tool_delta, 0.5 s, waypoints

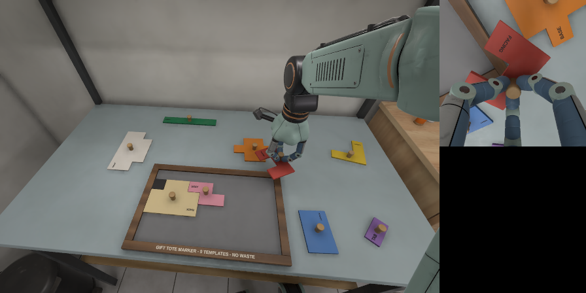R 178 444 376, 1 100 1, 89 -2 45, 9, tips 0 -12 146, 12 7 146, -10 6 146. Base. Camera 528, 0 73 68, 100 0 0

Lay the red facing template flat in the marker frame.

R445432523500498553491t500509496i489494494m512494493 B500500500
